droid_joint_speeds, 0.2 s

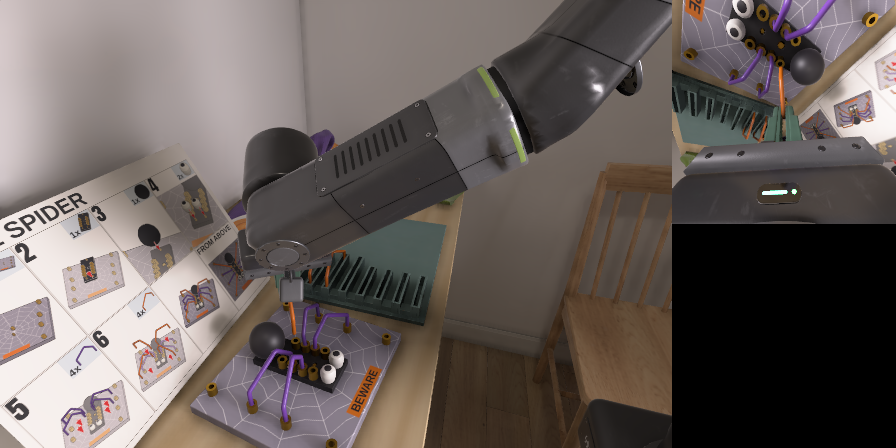R joints -10 35 86 -27 53 -99, 613 -44 111, 22 -33 -92, 83 56 0, 5. Torso joints 357. Base. Camera 392 351 459, 30 -82 -48, -94 -33 -2

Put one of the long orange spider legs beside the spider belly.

[0.00, 0.03, 0.04, -0.02, -0.06, 0.03, 1.00, 0.000, 0.000, 0.000, 0.00]
